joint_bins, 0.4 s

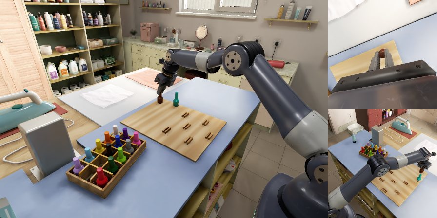R joints 16 65 32 6 60 -13, 772 -184 76, 40 -2 -92, -8 -100 -1, 16. Torso joints 530. Base. Camera 205 499 492, 53 -68 -51, -78 -63 2

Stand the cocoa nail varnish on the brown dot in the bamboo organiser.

126 120 127 127 136 131 1 128 128 128 128
